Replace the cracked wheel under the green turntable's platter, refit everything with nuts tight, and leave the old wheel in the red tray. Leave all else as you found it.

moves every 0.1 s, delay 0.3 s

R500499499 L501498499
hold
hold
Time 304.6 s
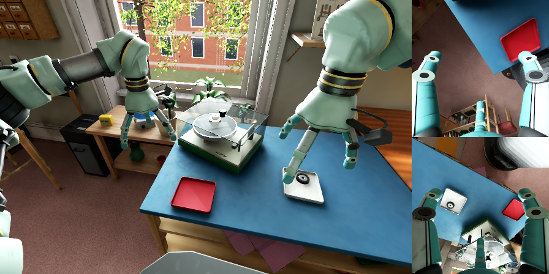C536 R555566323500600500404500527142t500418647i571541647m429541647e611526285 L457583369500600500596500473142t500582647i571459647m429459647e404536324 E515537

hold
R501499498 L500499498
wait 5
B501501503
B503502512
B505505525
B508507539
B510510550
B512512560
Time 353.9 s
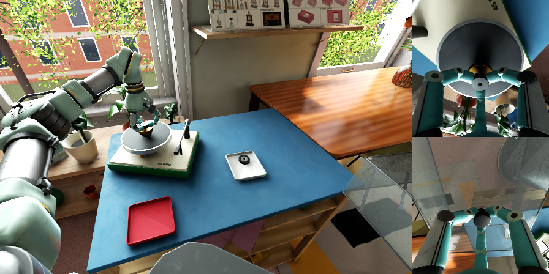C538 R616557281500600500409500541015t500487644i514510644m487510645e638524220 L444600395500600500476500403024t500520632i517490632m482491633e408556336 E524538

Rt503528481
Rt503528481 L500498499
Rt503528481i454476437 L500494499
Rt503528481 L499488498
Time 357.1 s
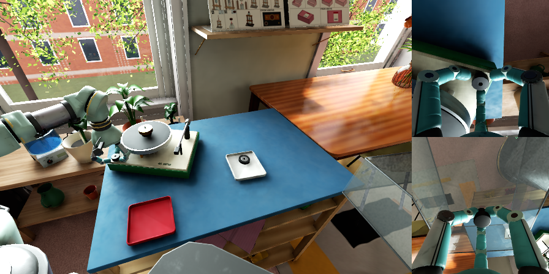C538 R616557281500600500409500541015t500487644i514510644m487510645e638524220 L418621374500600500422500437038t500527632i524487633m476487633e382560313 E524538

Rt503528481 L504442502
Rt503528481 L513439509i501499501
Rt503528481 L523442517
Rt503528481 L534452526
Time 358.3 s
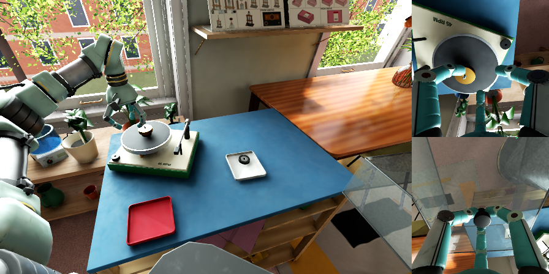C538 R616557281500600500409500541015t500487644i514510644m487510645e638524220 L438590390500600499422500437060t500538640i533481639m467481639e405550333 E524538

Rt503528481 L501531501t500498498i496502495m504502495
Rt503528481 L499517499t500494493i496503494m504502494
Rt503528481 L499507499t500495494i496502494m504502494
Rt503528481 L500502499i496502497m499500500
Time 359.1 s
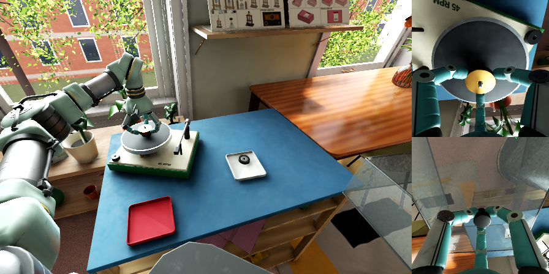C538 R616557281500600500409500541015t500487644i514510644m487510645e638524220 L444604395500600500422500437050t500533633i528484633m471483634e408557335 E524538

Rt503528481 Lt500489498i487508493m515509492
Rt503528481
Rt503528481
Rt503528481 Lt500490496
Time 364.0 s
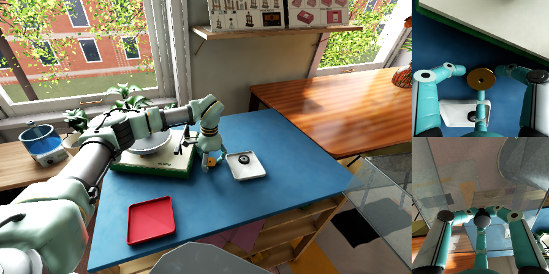C537 R616557281500600500409500541015t500487644i514510644m487510645e638524220 L506630377501600500432501574059t500537638i533481639m467481645e441569346 E524538

Rt503528480 L499494499
Rt503528480 L499482499m490494501
Rt503528480 L499462499m492496500
Rt503528480 L499443499500500501500t500499499i496502495m501501500
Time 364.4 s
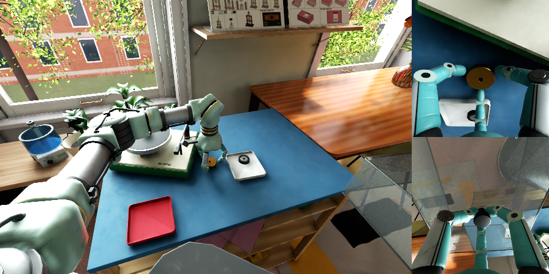C537 R616557281500600500409500541015t500487644i514510644m487510645e638524220 L506629378502600500432501574062t500537639i532481639m464479646e441569346 E524538

Rt503528480 L498431498t500497496i495502494m508505497
Rt503528480 L495426499i496502495m510506496
Rt503528480 L486429502m510506492
Rt503528480 L473435506m511506488
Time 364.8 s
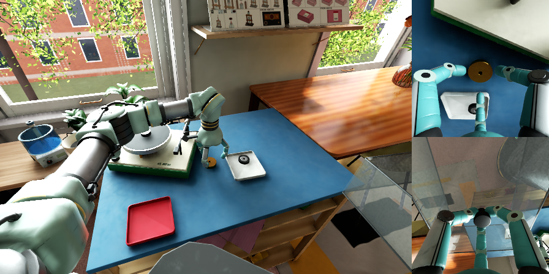C538 R615557281500600500409500541015t500487644i514510644m487510645e638524219 L506619377500600500432500574066t500536638i530483636m456474647e441561347 E524538

Rt503528480 L456451511m505503494
Rt503528480 L441467515t500499499m504502494
Rt503528480 L432483517t500498498
Rt503528480 L427492519500501500500t500497501i497502499m503502499
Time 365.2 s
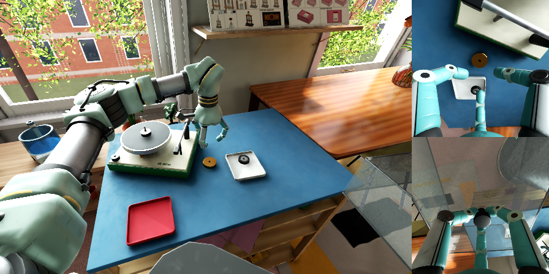C538 R615557281500600500409500541015t500487644i514510644m487510645e638524220 L503600378500600500432500574052t500534635i527484632m469482638e440550347 E524538

Rt503528480 L426497519t500493499i490506495m510506495
Rt503528480 L426498520t500499499i501500501m500500499
Rt503528480 L426499519
Rt503528480 L427501519i506497502
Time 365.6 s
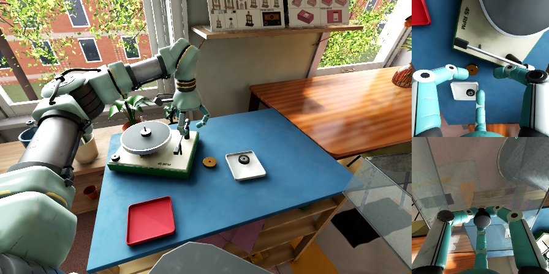C538 R615557281500600500409500541015t500487644i514510644m487510645e638524220 L482592384500600500433500574045t500532634i525485632m473485633e424545342 E524538

Rt503528480 L429509518
Rt503528480 L434519517
Rt503528480 L449531513500501500500
Rt503528480 L465539508
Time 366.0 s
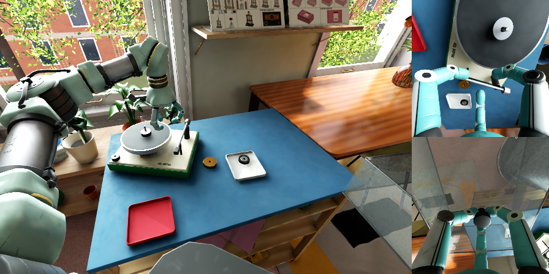C538 R615557281500600500409500541015t500487644i514510644m487510645e638524220 L460593390500600500433500574046t500531633i527485633m473485632e412544337 E524538

Rt503528480 L481537504m500500501
Rt503528480 L491529501t500497500i496502501m503502501
Rt503528480 L497517500t500496499i496502500m504502500
Rt503528480 L499508499t500497500i496502500m504503500
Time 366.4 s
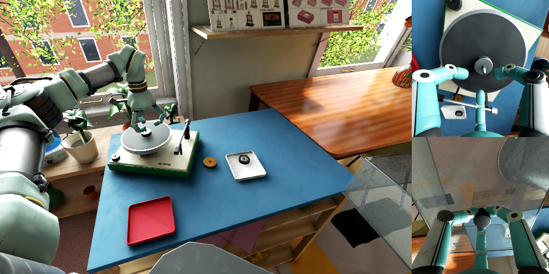C538 R616557281500600500409500541015t500487644i514510644m487510645e638524220 L446600394501600500434501575047t500531633i528484632m473484632e408548335 E524538

Rt503528480 Lt500494500i495503500m504503500
Rt503528480 Lm504502500
Rt503528480 Lt500499500i498501500m505502500
Rt503528480 Lt500498498i495503497m505502497
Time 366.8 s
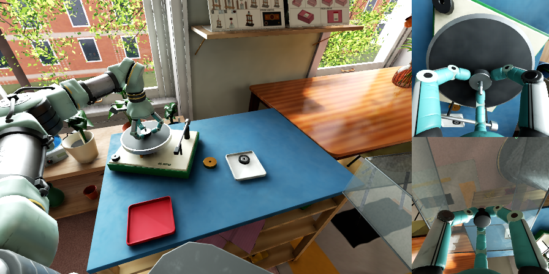C538 R616557281500600500409500541015t500487644i514510644m487510645e638524220 L444608395500600500434500575039t500528633i524486633m477487633e406552335 E524538

Rt503528480 Lt500490494i486508491m514508491
Rt503528480 Lt500487492i482510487m517510487
Rt503528480 Li483510489m516509489
Rt503528480 Lt500488494
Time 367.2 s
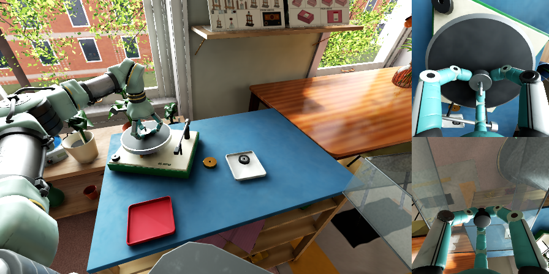C538 R616557281500600500409500541015t500487644i514510644m487510645e638524220 L444608395500600500434500575034t500525632i522488633m479488633e406552335 E524538

Rt503528480 Li483510489
Rt503528480 Lt500488493i483511488m516510489
Rt503528480
Rt503528480 Lt500487493i482511487m517510488
Rt503528480
Rt503528480 Lt500486492i481512486m518511487
Rt503528480
Rt503528480 Li480512486
Rt503528480 Lt500485491i480513485m519511486
Rt503528480 Lm520512486
Rt503528480 L500498498i479513484m520512485
Rt503528480
Rt503528480 L500497498t500484490i479514483m521512484
Rt503528480 Li478514483
Rt503528480 Lt500483490
Rt503528480 Li478514482m522513483
Rt503528480
Rt503528480
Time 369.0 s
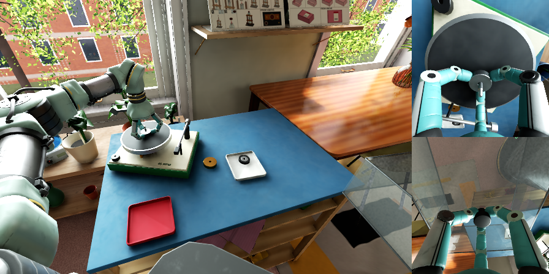C538 R616557281500600500409500541015t500487644i514510644m487510645e638524219 L444608395500600500434500575032t500525632i521488632m480489632e406552334 E524538

Rt503528480 L500495498
Rt503528480 L500491498
Rt503528480 L500480498
Rt503528480 L500466498
Rt503528480 L500449498
Rt503528480 L500433498
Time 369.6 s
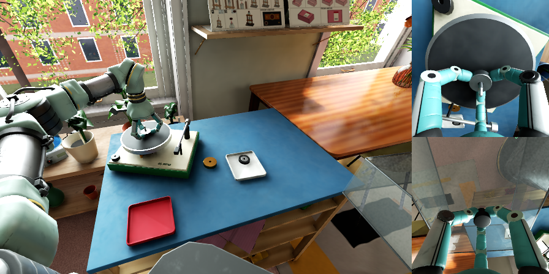C538 R616557281500600500409500541015t500487644i514510644m487510645e638524219 L444607395500600500434500575032t500525632i521488632m480489632e406551334 E524538

Rt503528480 L501424497
Rt503528480 L503420496
Rt503528480 L511431488
Rt503528480 L525452475
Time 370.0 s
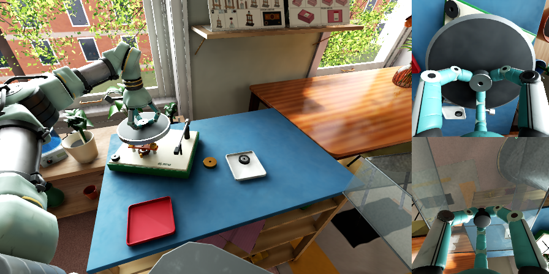C538 R615557281500600500409500541015t500487644i514510644m487510645e638524219 L444594395500600500434500575032t500525632i521488632m480489632e407546334 E524538

Rt503528480 L539477462
Rt503528480 L548497453t500483489i478515482
Rt503528480 L551509449
Rt503528480 L552516448
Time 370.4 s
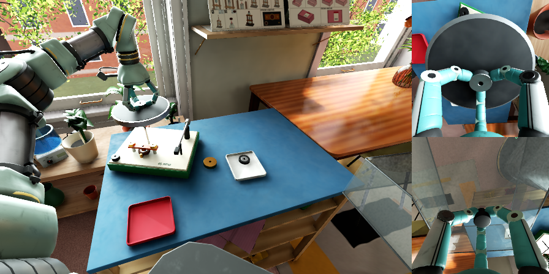C538 R615557281500600500409500541015t500487644i514510644m487510645e638524219 L449575390500600500434500575032t500525633i521488632m480489632e410534333 E524538

Rt503528480 L552518448
Rt503528480 L553519448
Rt503528480 L553518447e521523515
Rt503528480 L553518447e527523517
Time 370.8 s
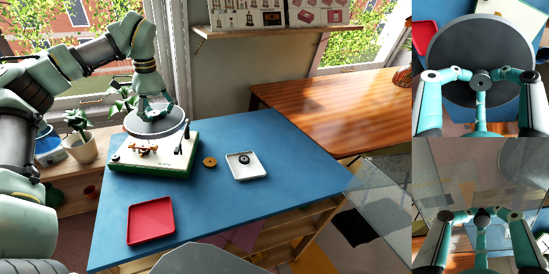C538 R616557281500600500409500541015t500487644i514510644m487510645e638524219 L465579375500600500434500575032t500525633i521488632m480489632e409538334 E524538

Rt503528480 L553518448e532523518
Rt503528480 L552519448e537520518
Rt503528480 L552519448500501500500e542518518
Rt503528480 L552519448e547520518
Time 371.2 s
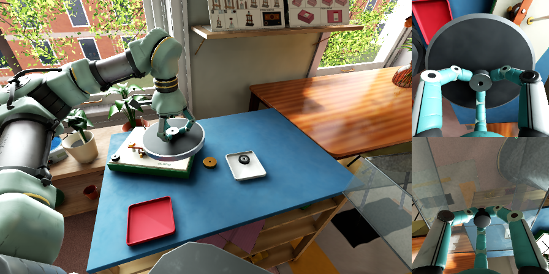C538 R615557281500600500409500541015t500487644i514510644m487510645e638524219 L479585361500600500434500575032t500525633i521488632m480489632e414543338 E524538

Rt503528480 L551521449e551520516
Rt503528480 L550524450e554523515
Rt503528480 L543534457e549529510
Rt503528480 L532545468e535538506
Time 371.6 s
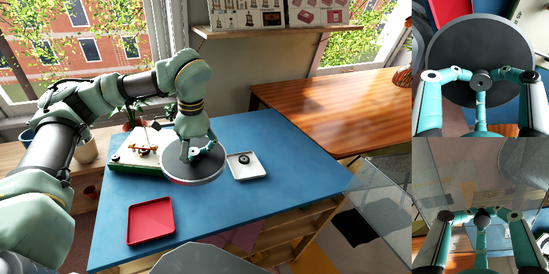C538 R615558281500600500409500541015t500487644i514510644m487510645e638525219 L497593344500600501434499575032t500525633i521488632m480489632e429551344 E524538

Rt503528480 L519554480e521542501
Rt503528480i453476438 L508556489e507542498
Rt503528480 L502545495e499533497
Rt503528480i453476437 L500531497e499523497
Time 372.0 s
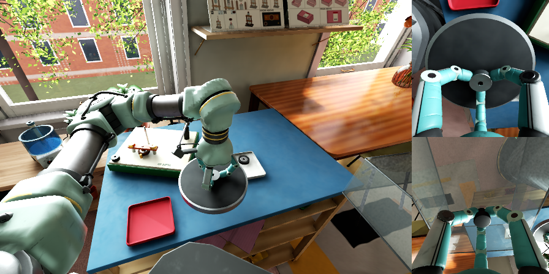C538 R615558281500600500409500541015t500487644i514510644m487510645e638524220 L508606333499600500434499575032t500525633i521488632m480489632e441561347 E524538

Rt503528481 L499518498e498514498
Rt503528481 L499508499e499507499
Rt503528480 L499504499t500490495i488509493m512507493e499502500
Rt503528480 Lt500501500i499500500m501500500
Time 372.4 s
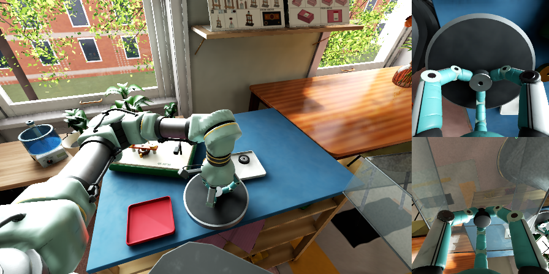C538 R615557281500600500409500541015t500487644i514510644m487510645e638524219 L509618332500600500434500575032t500525633i521488632m480489632e442569346 E524538

Rt503528480 Lt500502500i501499500m499499500
Rt503528480 Lt500503500i502499500m498499500
Rt503528481 Lt500503499i503498499m497499499
Rt503528481 Lt500505499i505497499m495497499
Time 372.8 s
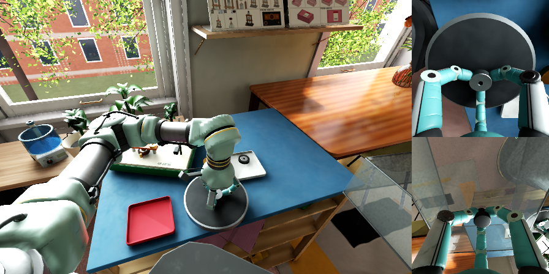C538 R615557281500600500409500541015t500487644i514510644m487510645e638524220 L510620332500600500434500575035t500527633i522488633m479488633e441570346 E524538

Rt503528480 Lt500503500i504498500m495497500
Rt503528480
Rt503528480 Li500499500
Rt503528481 Lm500499500
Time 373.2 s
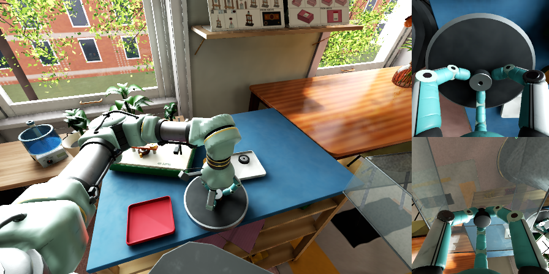C538 R615557281500600500409500541015t500487644i514510644m487510645e638524220 L510620332500600500434500575043t500531632i526485632m475486632e441570346 E524538

Rt503528481
Rt503528480 L498499500
Rt503528480
Rt503528481
Rt503528481 L498499500
Rt503528480
Rt503528480
Rt503528481
Rt503528481 L499497499
Rt503528481 L499488499
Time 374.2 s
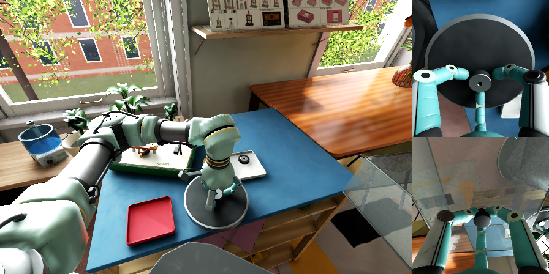C538 R615557281500600500409500541015t500487644i514510644m487510645e638524220 L509620332500600500434500575046t500531633i526484632m473484632e441570346 E524538

Rt503528480 L497475500
Rt503528480 L491459505
Rt503528481 L482449513t500497500i497502500m503502500
Rt503528481 L468452525500499500500t500496500i496503500m504503500
Rt503528481 L455462536500498500500
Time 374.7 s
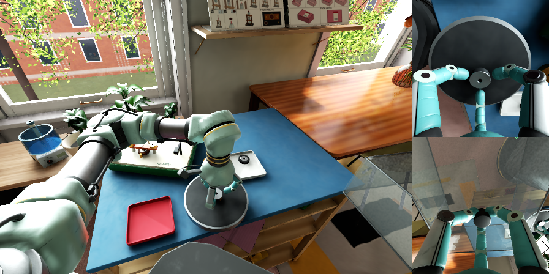C538 R615557281500600500409500541015t500487644i514510644m487510645e638524220 L509616332500600500434500575046t500531633i526484632m473484632e441568346 E524538

Rt503528480 L446472544t500498500i499501500m501501500
Rt503528481 L441478548500497500500t500494498i494504497m507504497
Rt503528481 L440480549t500498499i497502499m503502499
Rt503528481 L440481550500497500500t500493497i491505495m509505495
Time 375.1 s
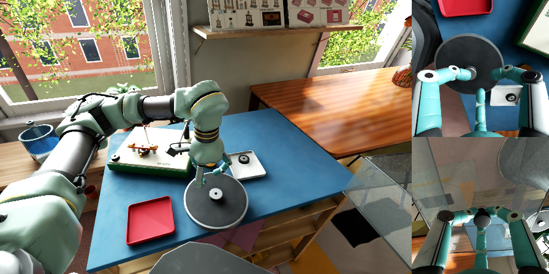C538 R615557281500600500409500541015t500487644i514510644m487510645e638524220 L500603340500600500434500575038t500528633i523487632m477487632e433558346 E524538

Rt503528480 L440481549t500501501i502499502m498499502
Rt503528481 L440481549500497500500
Rt503528481 L439481549m495497503
Rt503528481 L440482549501497500500
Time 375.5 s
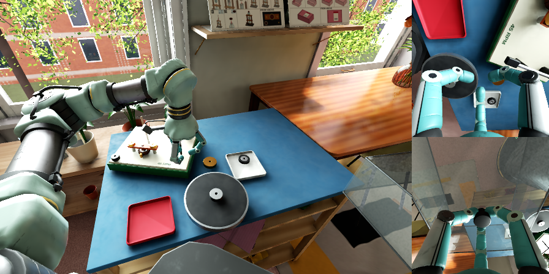C538 R616557281500600500409500541015t500487644i514510644m487510645e638524220 L483597355500600500432500573025t500522630i517490629m483490629e417552340 E524538

Rt503528481 L441490548
Rt503528481 L445501545501498500500
Rt503528481 L458523533
Rt503528481 L473542521
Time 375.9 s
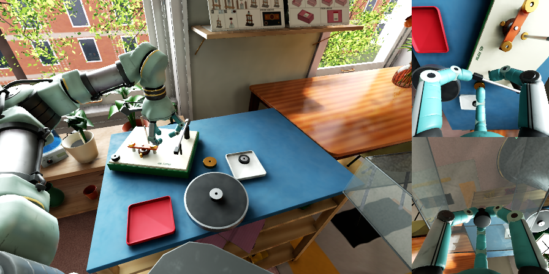C538 R616557281500600500409500541015t500487644i514510644m487510645e638524220 L465592371500600500430500571034t500525632i521488633m478488633e407548335 E524538

Rt503528481 L487548509
Rt503528481 L495541502
Rt503528481 L498526500
Rt503528481
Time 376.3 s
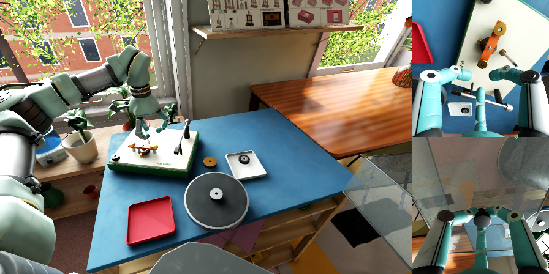C538 R616557281500600500409500541015t500487644i514510644m487510645e638524220 L453601381500600500429500570034t500525632i522488633m478488633e403551332 E524538

Rt503528481 L500504499500499500500
Rt503528481
Rt503528481
Rt503528481
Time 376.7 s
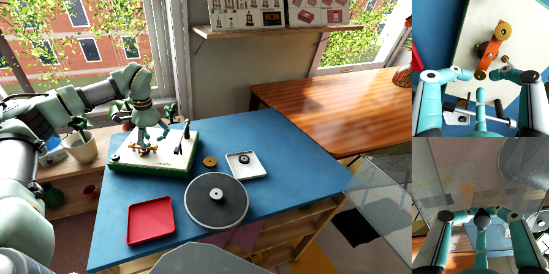C538 R616557281500600500409500541015t500487644i514510644m487510645e638524220 L452607382500600500429500570034t500525632i522488633m478488633e402554332 E524538

Rt503528481
Rt503528481
Rt503528481
Rt503528481 L500498498
Rt503528481m546478448
Rt503528481
Rt503528480
Rt503528480 L500499499
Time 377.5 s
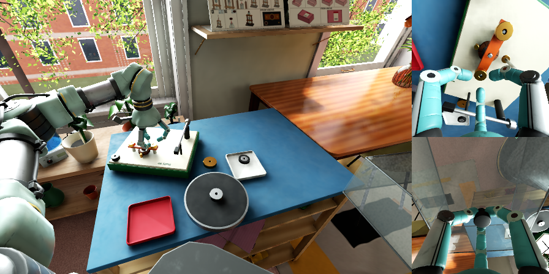C538 R616557281500600500409500541015t500487644i514510644m487510645e638524220 L452607382500600500428500570034t500525632i522488633m478488633e402554332 E524538

Rt503528480
Rt503528480
Rt503528480 L500502499
Rt503528480 L499508499
Rt503528480 L499513499
Rt503528480 L499515499
Rt503528480 L499512499
Rt503528480
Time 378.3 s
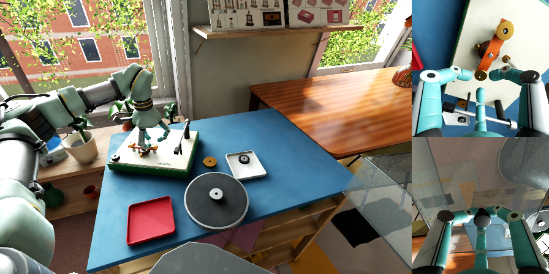C538 R616557281500600500409500541015t500487644i514510644m487510645e638524220 L453608382500600500428500570034t500525632i522488633m478488633e402555332 E524538

Rt503528480 L500502499
Rt503528480
Rt503528480 Lt500494500i495502500m504502500
Rt503528480
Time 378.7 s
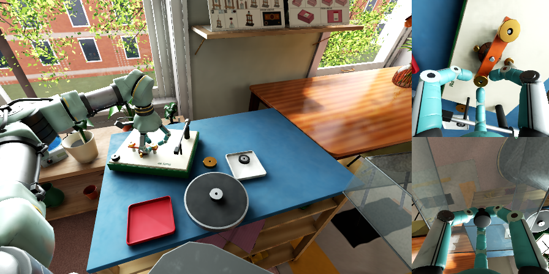C538 R616557281500600500409500541015t500487644i514510644m487510645e638524220 L452613381500600500428500570034t500525632i522488633m478488633e402557332 E524538

Rt503528480 Lt500495500i495502500m504502500
Rt503528480 Lt500499500i496503500m504502500
Rt503528480 L499499499t500502500i496503500m504502500
Rt503528480 Li500501500m504502500
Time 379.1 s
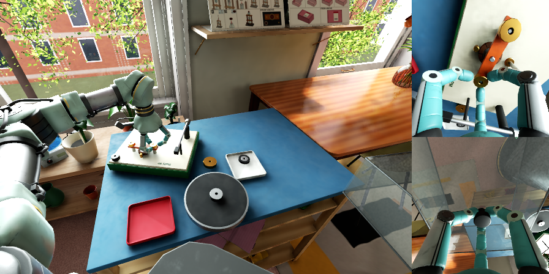C538 R616557281500600500409500541015t500487644i514510644m487510645e638524220 L453613382500600500428500570027t500521632i518489633m481489633e402557332 E524538

Rt503528480 Lt500497498i495503497m504502497
Rt503528480 Lt500490494i487507490m512507490
Rt503528480 Lt500487493i483509487m516509488
Rt503528480 Lt500489494
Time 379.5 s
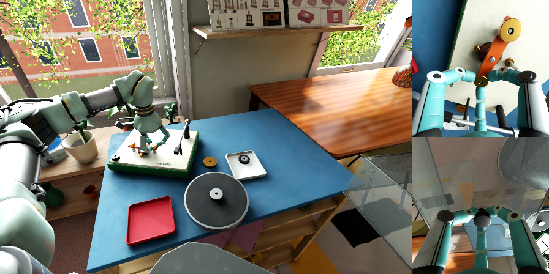C538 R616557281500600500409500541015t500487644i514510644m487510645e638524220 L453613382500600500428500570023t500521632i516491633m484491633e402557332 E524538

Rt503528480 Lm515509489
Rt503528480 Lt500490494
Rt503528480 L500498499500488500500
Rt503528480 L500498499500466500500
Rt503528480 L500498499500444500500
Rt503528480 L500498499500430500500
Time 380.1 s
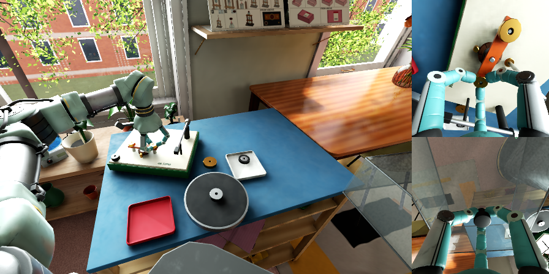C538 R616557281500600500409500541015t500487644i514510644m487510645e638524220 L452613382500600500428500569020t500519631i515491632m485491632e402557332 E524538

Rt503528480 L499498499500424500500m516509488
Rt503528480 L499498499500422500500t500488492i482511485m518510486
Rt503528480 L499498499500421499500t500486491i480512483m520511484
Rt503528480 L499498499500420499500t500485490i479512482m521512483
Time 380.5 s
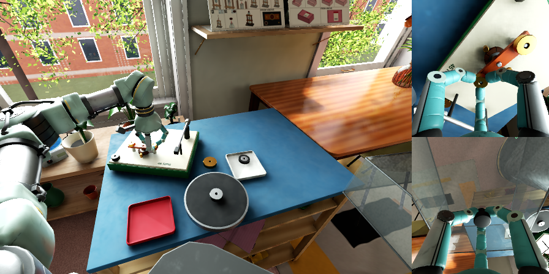C538 R616557281500600500409500541015t500487644i514510644m487510645e638524220 L453613382500600500405500532020t500519631i515491632m485491632e402559332 E524538

Rt503528480 L499498499500433499500t500492495i488507492m511507492
Rt503528480 L499498499500456500500t500501500i499500500m500501500
Rt503528480 L499499499500490500500t500502500i501499500m499499500
Rt503528480 L499499499500526500500t500503500i502499500m498499500
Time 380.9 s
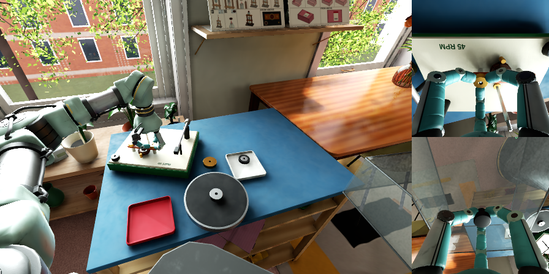C538 R616557281500600500409500541015t500487644i514510644m487510645e638524220 L453613382500600500412500453020t500518631i515491632m485491632e403562332 E524538

Rt503528480 L499499499500553500500t500503500m498499500
Rt503528480 L499499499500569500500t500502500i501499500
Rt503528480 L499499499500575500500t500500499
Rt503528480 L500498499500578500500t500499500
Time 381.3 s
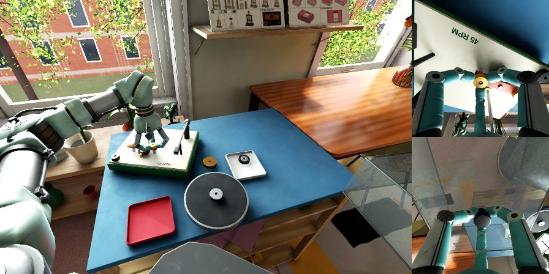C538 R615557281500600500409500541015t500487644i514510644m487510645e638524220 L453613382500600500428500431024t500521632i517490633m483490632e403563332 E524538

Rt503528480 L500498499500579500500
Rt503528480 L500499499501579500500
Rt503528480 L499499499500554500500t500496501i496503500m504503500
Rt503528480 L499499498500510500500
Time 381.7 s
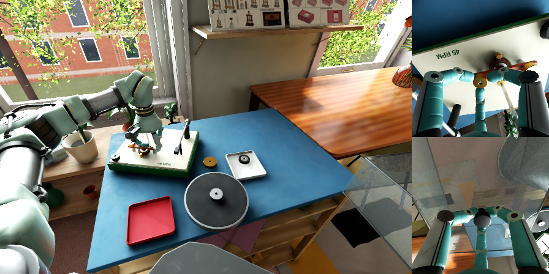C538 R616557281500600500409500541015t500487644i514510644m487510645e638524220 L453613382500600500400500507027t500522631i518489633m482489633e403559332 E524538

Rt503528480 L499499498500467500500t500496501i500501500m504503500
Rt503528480 L499499499500439500500t500498499i495503497m504502497
Rt503528480 L499499499500427500500t500492494i487508490m513507490
Rt503528480 L499499499500423500500t500487490i480512484m519511484
